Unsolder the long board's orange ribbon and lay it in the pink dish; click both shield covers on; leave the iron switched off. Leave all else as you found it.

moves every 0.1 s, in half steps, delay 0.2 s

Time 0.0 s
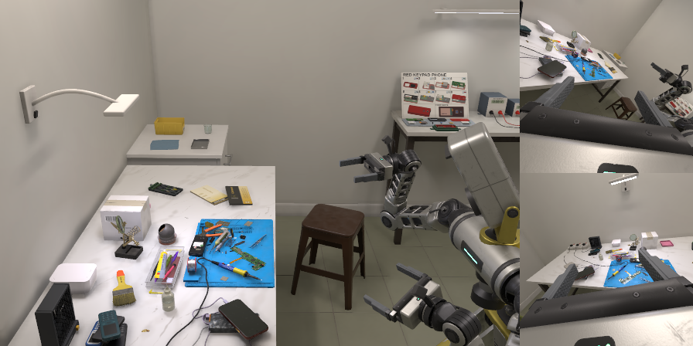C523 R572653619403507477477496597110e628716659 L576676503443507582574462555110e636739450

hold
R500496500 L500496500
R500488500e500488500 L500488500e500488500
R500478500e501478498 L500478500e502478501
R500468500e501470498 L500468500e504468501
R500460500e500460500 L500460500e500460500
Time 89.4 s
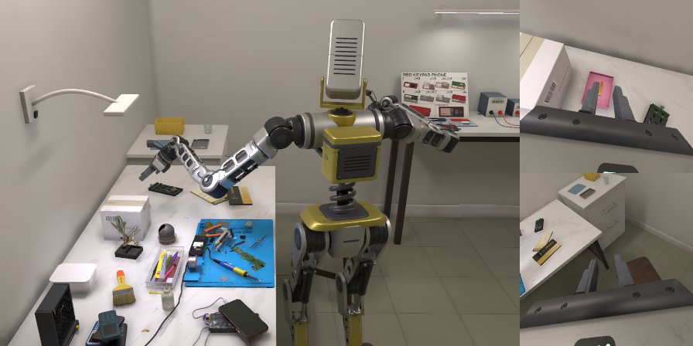C523 R603669793433557548558500581030e687662717 L382703717426567502502499600026e462683658

L516496504500504500523
L533492508500508500500e511512489
L559488514498514499500e516518480
L581482518498520499500e519518473
L595478521498524499500e520516471
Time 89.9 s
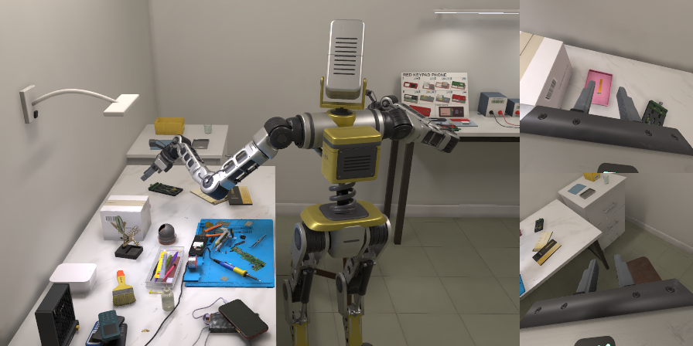C523 R603669792433557548558500581030e687663717 L387702718426567505506499600049e464686655

L600478523500524500500
L601480528500524500500
L599482531498526499500
L592488544499526497500e508510507
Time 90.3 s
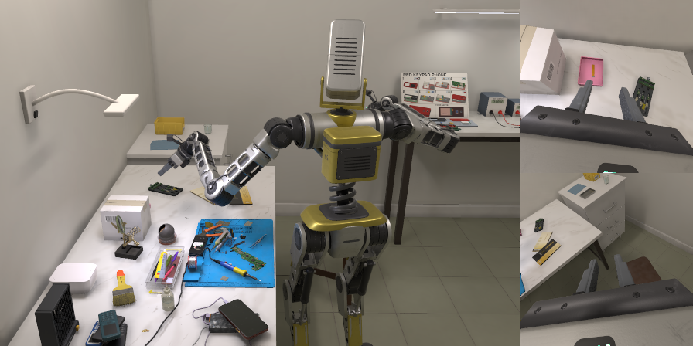C523 R603669793433557548558500581030e687663717 L408697723428567518524500597049e468689650

L587492559499526497500e505510526
L580496571498528499500e502506539
L578500577498528499500
L578500575501526498500
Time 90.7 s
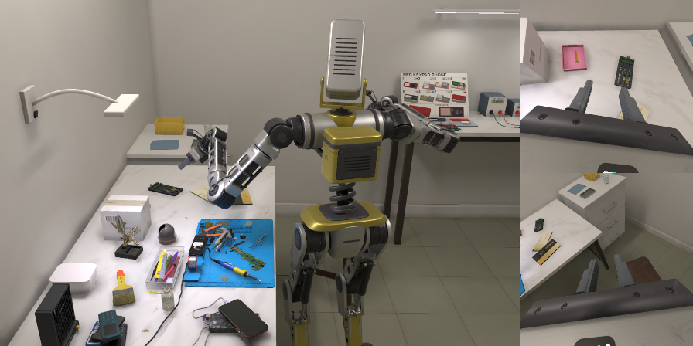C523 R603669793433557548558500581030e687663717 L428695734433568531543501590049e469690654

L582500572501524498500
L586500567501522498500e518512554
L588500561500520500500e526514555
L593500555500520500500e528512551
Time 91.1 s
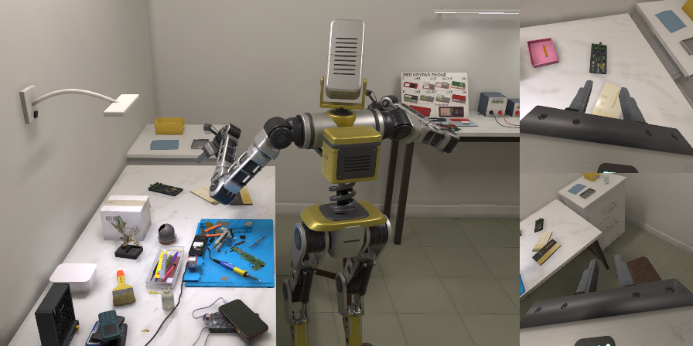C523 R603669792433557548558500581030e687663717 L446695750441568543559501581049e471692666

L595500549499520497500e528512549
L598500546499520497500e531512548
L599498542500520500500e534510545
L600498534500518500500e537510542
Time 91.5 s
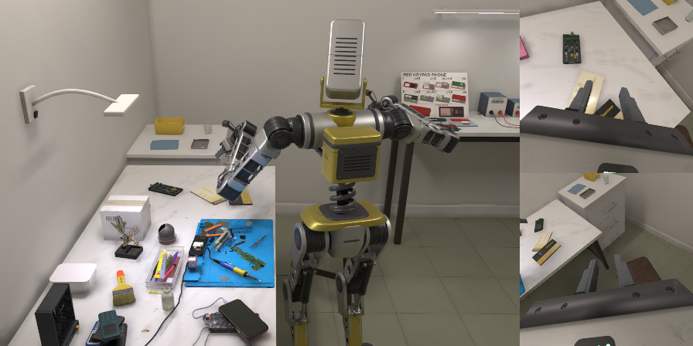C523 R603669792433557548558500581030e687663717 L464695761447569550569501572049e476694674

L603498527501518498500e539510538
L605498523501518498500e541508537
L604496518500518500500e544506536
L606496513498518499500e545506532
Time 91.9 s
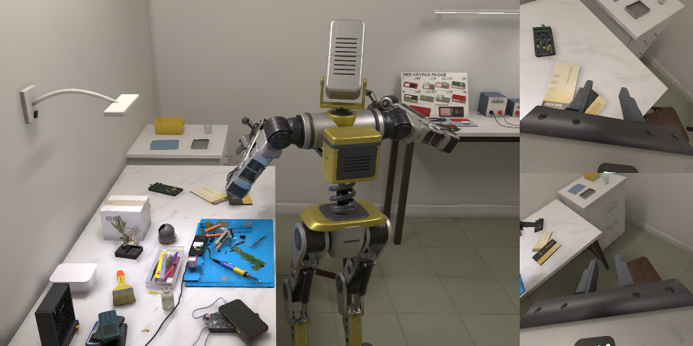C523 R603669793433557548558500581030e687663718 L489694770456569558580501560049e486697686

L607496506498520499500e547506529
L607498500500520500500
L607496496501520498500
L606496491499520497500
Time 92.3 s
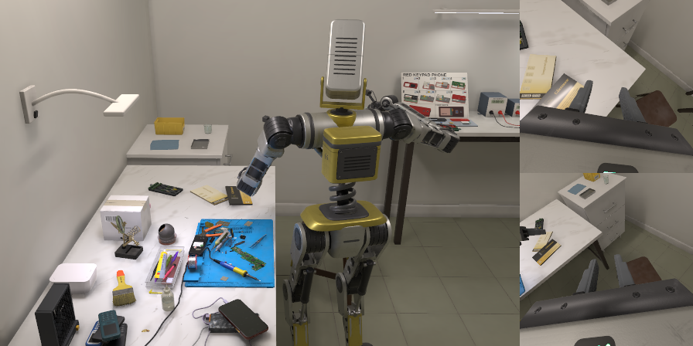C523 R603669793433557548558500581030e687663717 L513693772464569563588501548049e496698693

L608496487498522499500
L606496480500524500500e551504513
L605496476501524498500
L605498472499526497500
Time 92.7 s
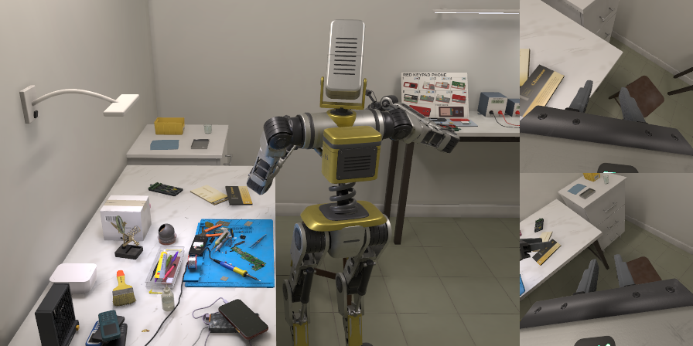C523 R603669793433557548558500581030e687663717 L534692770474570567593501536049e504698697

L604498469498528499500
L604498469498530499500
L604500473498532499500e546498503
L603502482499530497500
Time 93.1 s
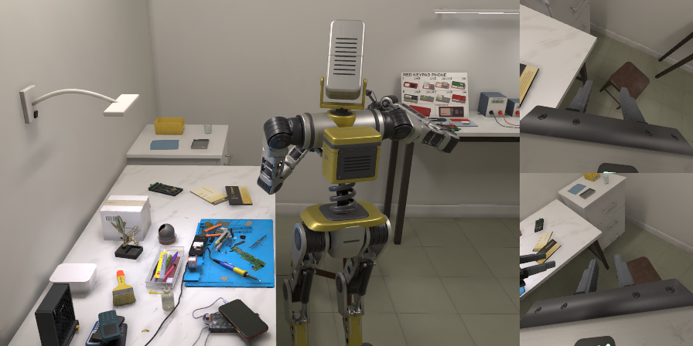C523 R603669793433557548558500581030e687663718 L557691764488570570599501516049e514698698

L597504488499528497500
L573504494500522500500
L546502496500514500500
L522500500
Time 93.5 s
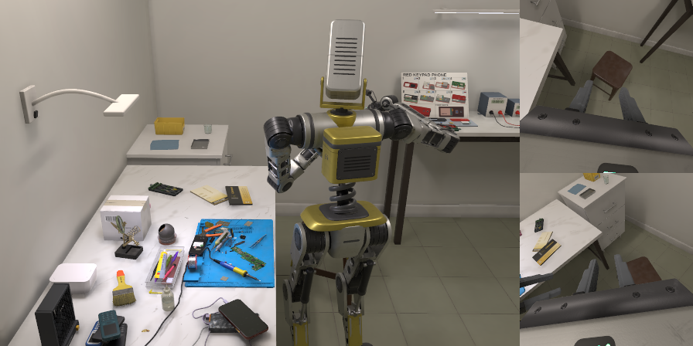C523 R603669793433557548558500581030e687663718 L582692760506571571600500492049e525697700

L506500500
hold
hold
B500500502
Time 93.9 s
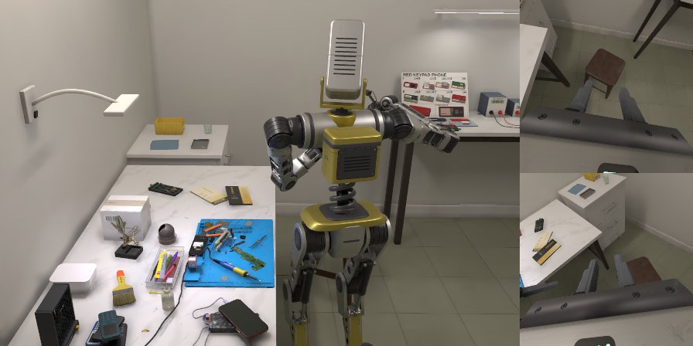C523 R603669793433557548558500581030e687663717 L586692759509571570599500488049e527696701

L498500499500502500500 B499500507
B498500515
B497500524
B496500532
R497500501 B495500539
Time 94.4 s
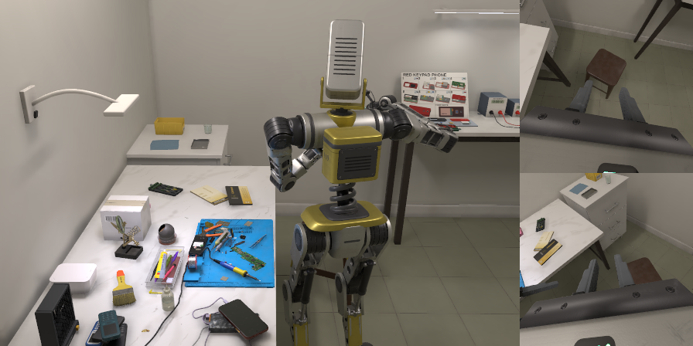C523 R599669793432557545555500583030e685663722 L583692759507571570600500490049e525696698

B494500546
L497500501500498500500 B494500553
B493499559
B492499564
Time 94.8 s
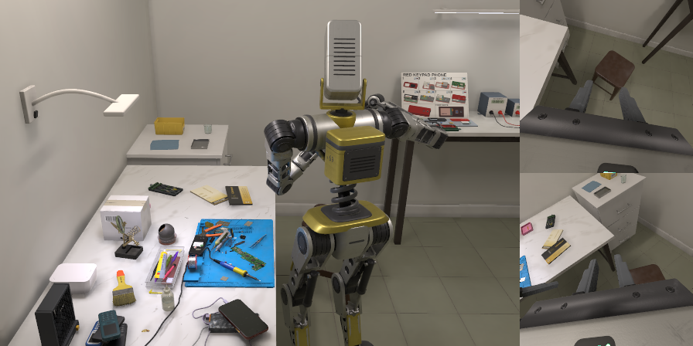C523 R582669793426557536544500590030e675663734 L570692757498571571600500503049e520696688

B492499568
B491500573
R498500499 B491500576
B491499579
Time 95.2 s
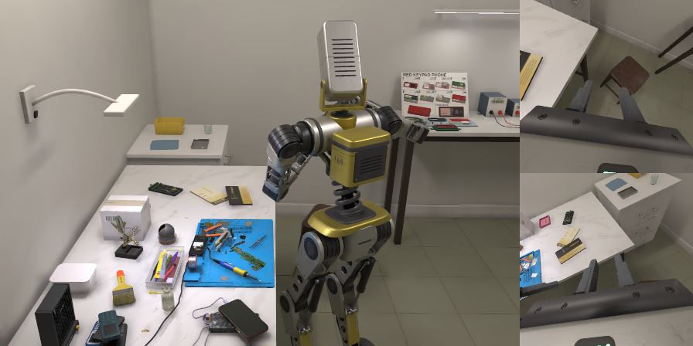C523 R556669788421557521525500597030e658663750 L552692751483571569597500524049e517696673

B490499580
B490499581
B490499581
B490499581
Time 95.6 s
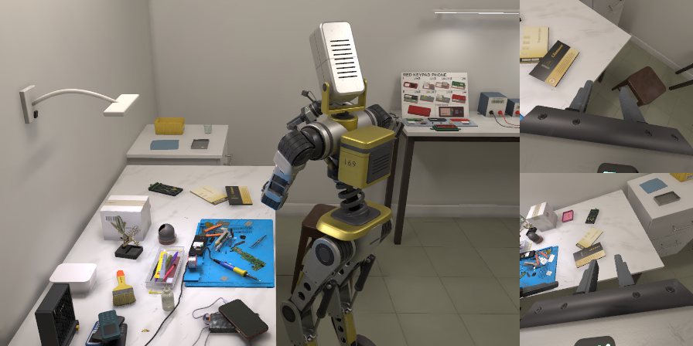C523 R527669775418557501501500600030e635663763 L531692738467571563588500547049e517696654

B491500579
B491500576
B491499573
B492499569
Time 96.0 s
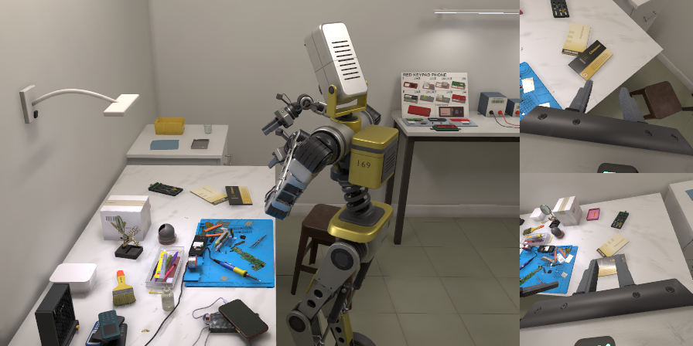C523 R501669756420557481476500597030e609663771 L515692721453571553574500567049e521696635

B492499565
B493500560
B494500553
B494500547
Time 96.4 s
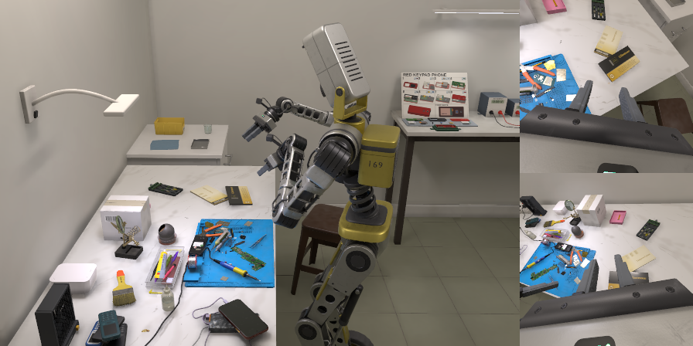C523 R483669735426557464457500590030e587663772 L504692703443571542559500581049e528696622

R501500503 B495500540
L502500501 B496500533
B497500525
B498500517
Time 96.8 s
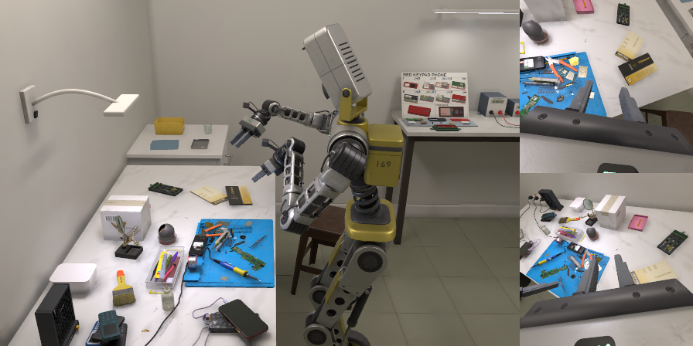C523 R475669719432557455445500583030e573663770 L499692691437571533547500588049e534696614

R501500503 L501500503 B499500508
hold
hold
hold
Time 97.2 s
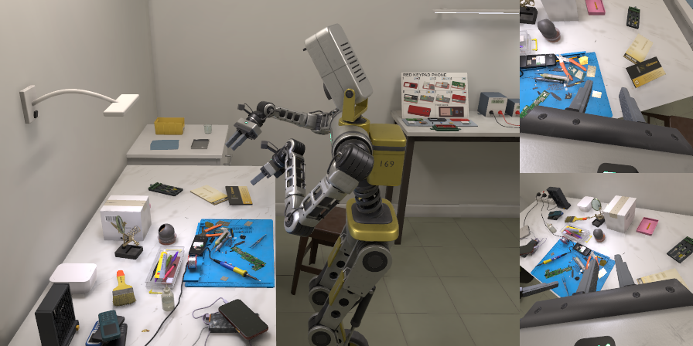C523 R472669714434557452441500581030e570663770 L498692687436571530543500590049e535696612

hold
L499514497
L500534496
L498558493
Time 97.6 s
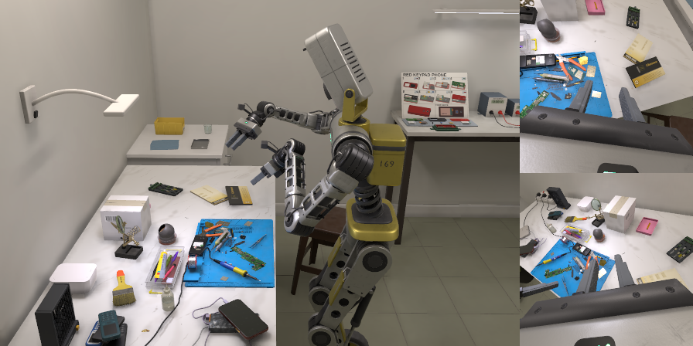C523 R473669714434557452441500581030e570663770 L498693687436571530543500590049e536697612

L497578492500498500500
L498590493
L498594493e527520463
L498592493e527518468
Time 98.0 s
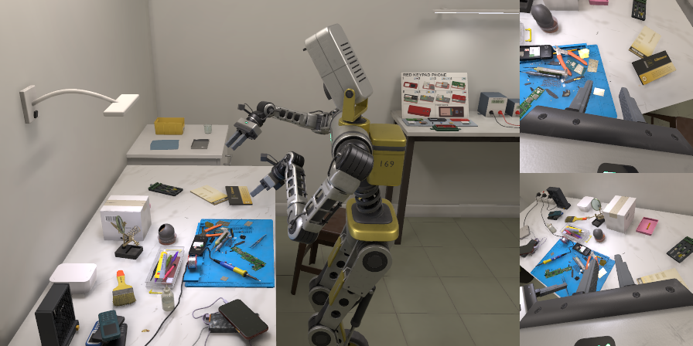C523 R473669714434557452441500581030e570663770 L498709685436571530542500591049e539701604

L500586496
L500564496
L499540497
L501520498
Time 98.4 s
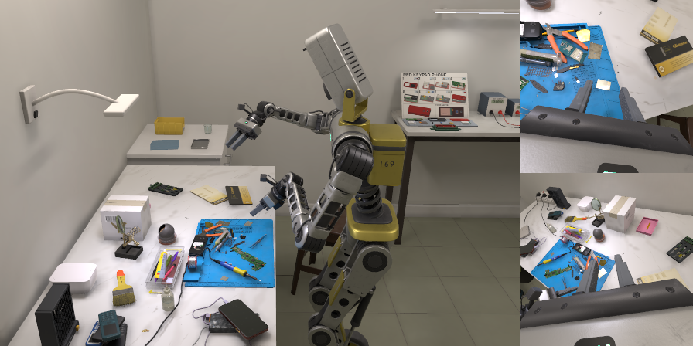C523 R473669714434557452441500581030e570663770 L498727684436571530542500591049e544704598

hold
hold
hold
L489506506500500500497
L479516511
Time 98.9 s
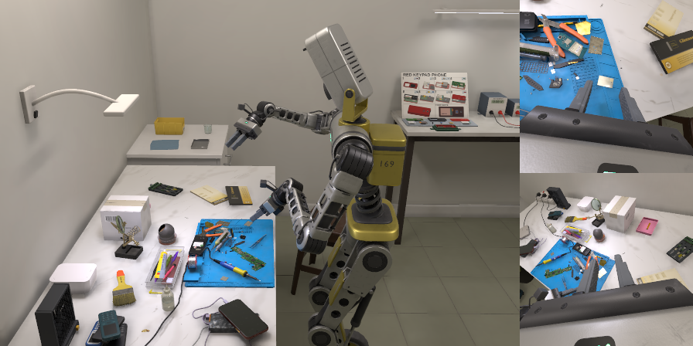C523 R473669714434557452441500581030e570663770 L498730684436571530542500591049e544704597

L470526516501500498497
L466532517501502498500
L473528513
L485524505
